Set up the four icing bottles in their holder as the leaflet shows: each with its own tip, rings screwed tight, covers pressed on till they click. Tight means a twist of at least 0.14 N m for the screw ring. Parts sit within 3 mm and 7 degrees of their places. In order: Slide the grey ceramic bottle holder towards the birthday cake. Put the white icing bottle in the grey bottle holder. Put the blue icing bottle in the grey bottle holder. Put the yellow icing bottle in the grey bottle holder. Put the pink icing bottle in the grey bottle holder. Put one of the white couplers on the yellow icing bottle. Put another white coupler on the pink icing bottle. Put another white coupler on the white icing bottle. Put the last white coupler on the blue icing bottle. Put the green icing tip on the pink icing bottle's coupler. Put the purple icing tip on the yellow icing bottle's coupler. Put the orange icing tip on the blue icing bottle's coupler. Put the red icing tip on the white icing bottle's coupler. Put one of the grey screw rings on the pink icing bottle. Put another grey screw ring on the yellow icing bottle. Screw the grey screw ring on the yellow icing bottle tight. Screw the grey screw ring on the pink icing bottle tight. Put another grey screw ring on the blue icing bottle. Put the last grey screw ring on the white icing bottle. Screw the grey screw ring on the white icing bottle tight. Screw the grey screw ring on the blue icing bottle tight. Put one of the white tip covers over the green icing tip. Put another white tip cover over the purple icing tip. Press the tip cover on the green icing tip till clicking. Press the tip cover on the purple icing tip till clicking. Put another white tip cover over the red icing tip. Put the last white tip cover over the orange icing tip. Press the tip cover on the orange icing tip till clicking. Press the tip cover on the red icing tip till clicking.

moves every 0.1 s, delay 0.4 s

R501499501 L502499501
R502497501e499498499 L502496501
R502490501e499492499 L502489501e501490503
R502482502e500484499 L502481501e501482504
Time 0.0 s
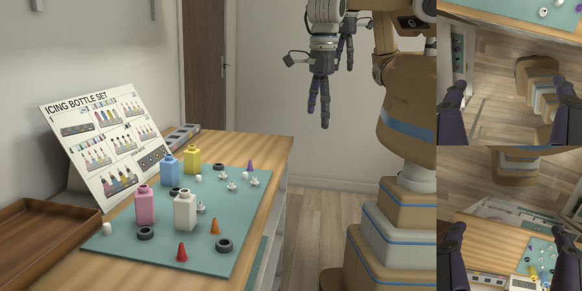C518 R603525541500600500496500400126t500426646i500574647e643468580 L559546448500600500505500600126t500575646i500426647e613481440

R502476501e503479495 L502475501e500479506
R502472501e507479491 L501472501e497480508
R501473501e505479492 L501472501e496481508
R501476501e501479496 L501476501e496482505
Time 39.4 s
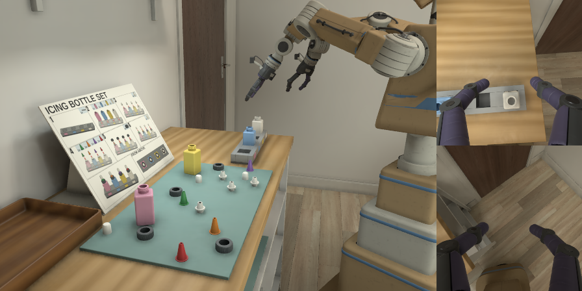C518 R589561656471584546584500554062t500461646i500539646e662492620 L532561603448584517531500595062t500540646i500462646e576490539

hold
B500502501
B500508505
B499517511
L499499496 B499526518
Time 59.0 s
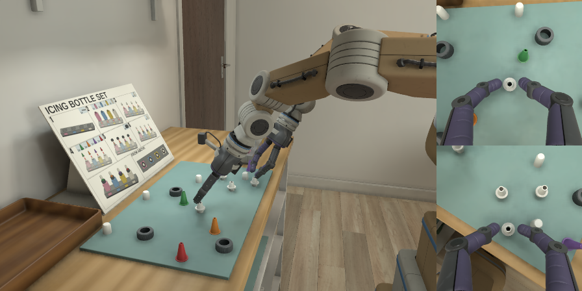C518 R527594479447584487478500597024t500479645i500519645e599507522 L490594440448584515529500596020t500520645i500484645e558513389

hold
hold
hold
L501498499
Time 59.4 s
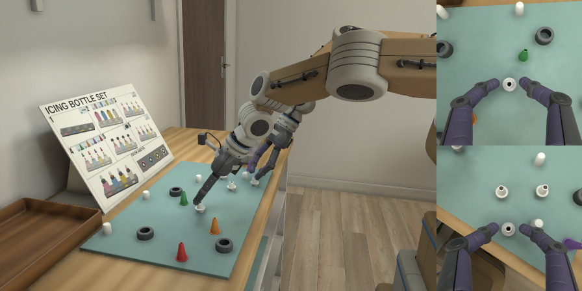C518 R527594479447584488478500597030t500476646i500523647e599507521 L490594440448584515529500596030t500523646i500477646e558513389

hold
L502498499
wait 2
R501507500t500511500i500494500 L502508498t500494500i500510500
R501515499499499500500 L503516498501501500500
R501511499t500506500i500494500 L503511499t500494500i500505500
Rt500502500i500494500 L502502499i500502500
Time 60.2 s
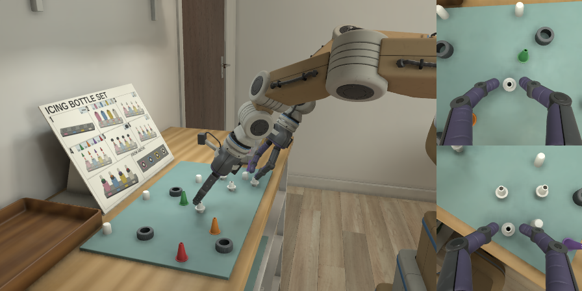C518 R527594479447584488478500597030t500476646i500523647e599507521 L490594440448584515529500596030t500523646i500477646e558513389

Rt500503499i500496499 Lt500496498i500505498
Rt500505499i500495498 Lt500497500i500503500
Rt500502499i500496499 Lt500497499i500504499
Rt500503499i500494498 Lt500497499
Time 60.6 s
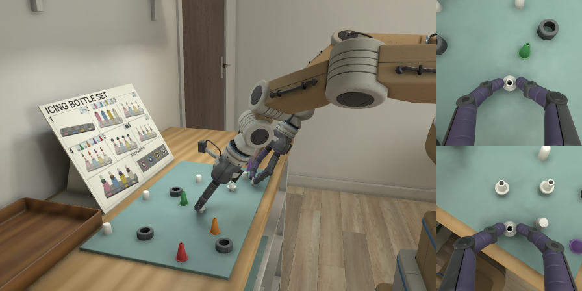C518 R527599479447584487477501597014t500486646i500516647e598511521 L490599440448584516530500596015t500516646i500485647e557516389

Lt500496499i500505498
hold
hold
R501487500 L502487500
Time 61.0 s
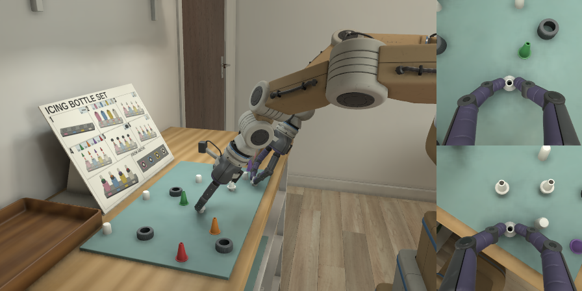C518 R527599479447584487477501597011t500487646i500514647e598510521 L490599440448584516530500596011t500514646i500487647e557516389

R500474501 L503474500
R494464503500503500500 L508464500
R487458506501505500500 L515459502
R482458509501506500500 L519458504
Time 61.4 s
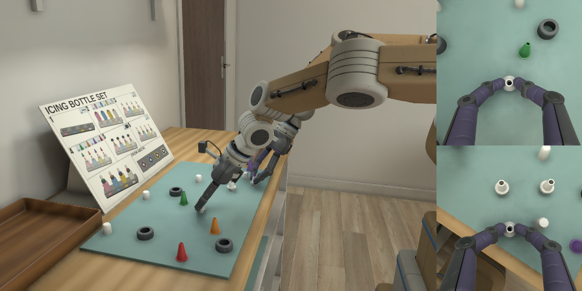C518 R527599479447584487477501597010t500487646i500514647e598509522 L490599440448584516530500596011t500514646i500487646e557515388

R479459510500507500500 L521459504
R479460510500507500500 L522460505
R480460510501507500500 L522460505
R483466509501506500500 L520465504
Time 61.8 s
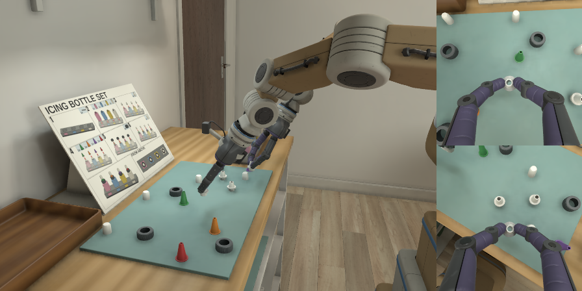C518 R523583481446584490482500598010t500487646i500514647e599500520 L494583441448583517530499596011t500513646i500487646e557503385

R487473507500505501500 L516473503
R494485503 L509486502499499499500
L504494501
R501499500
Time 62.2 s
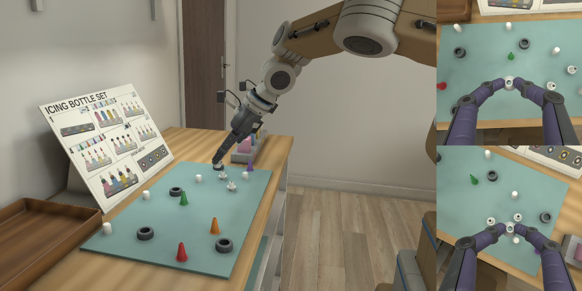C518 R513566486446584496492500600010t500487646i500514647e599493513 L503566443447583517530499595011t500513646i500487646e559491383

hold
hold
hold
B500498499
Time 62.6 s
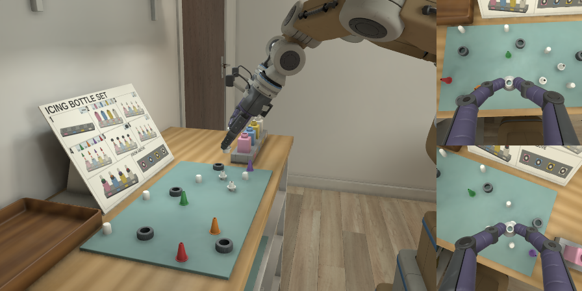C518 R510561487446584497495500600010t500487646i500514647e599492511 L506561444448584516529500596011t500513646i500487646e561489384

B502489496
B505477492
B507466487
B508456483
L502498501 B509447480
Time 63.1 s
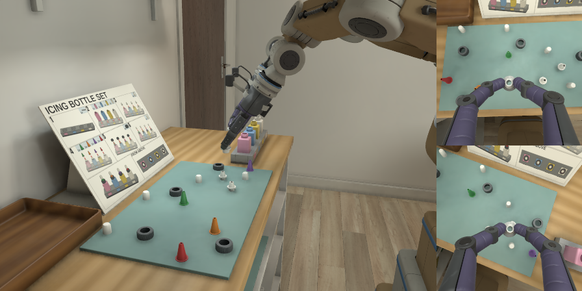C518 R511561488445584498495500600010t500487646i500514647e600492513 L506561444448584516529500596011t500513646i500487646e561489386

B510441478
B511438477
B511438477
B510438477
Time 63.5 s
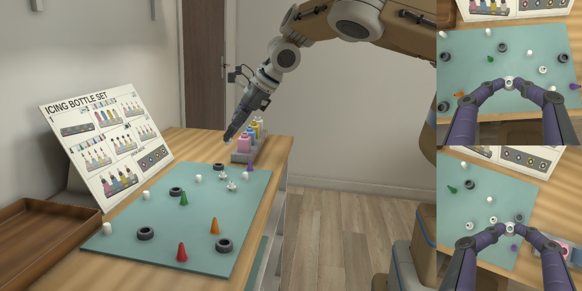C518 R515561511445584500499500600010t500487646i500514647e606492535 L509562467449584518533500594011t500513646i500487646e561489410

B510443478
B509451481
B507459484
B505468488
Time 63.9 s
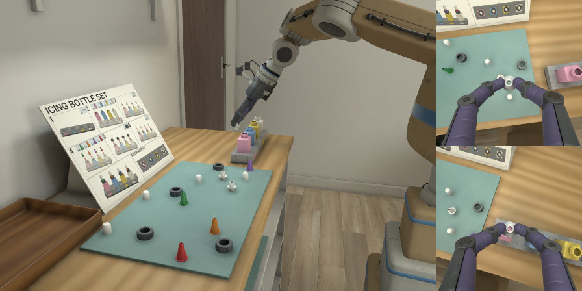C518 R525561548445584504506500600010t500487646i500514647e618492565 L516561505450584521540500592011t500513646i500487646e564489443

B504480493
R501498498
hold
hold
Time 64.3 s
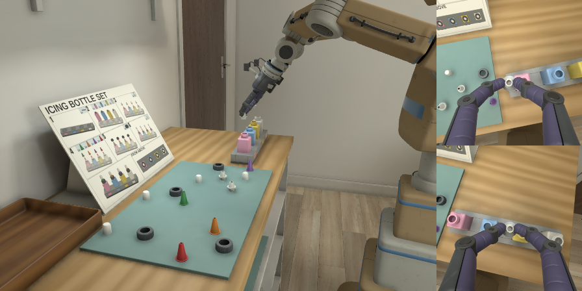C518 R535561575446584506512500599010t500487646i500514647e627492584 L523561533451584524545500590011t500513646i500487646e567489466

hold
hold
hold
hold
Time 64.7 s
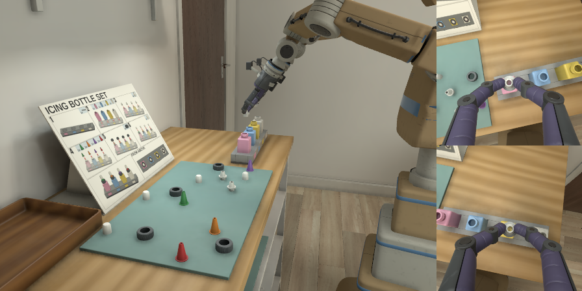C518 R536561579446584507512500599010t500487646i500514647e628492587 L524561536452584525545500589011t500513646i500487646e567489468

R501500499 L501500499
R500509498 L500509498499500501500
R499519497 L500519498499500502500
R499523498 L500523498499500502500
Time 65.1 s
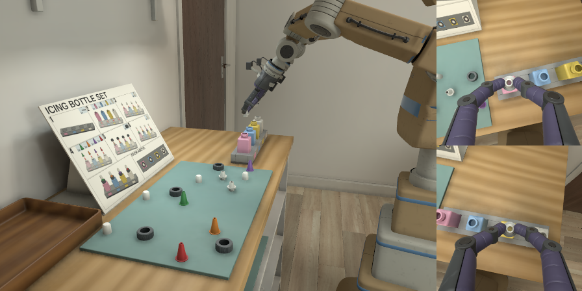C518 R536561579446584507512500599010t500487646i500514647e628492587 L524561537452584524545500589011t500513646i500487646e568489468

R500522499500500500500 L501522499
R501518500 L502518499
R502512500 L502512499
R502506499 L501506499
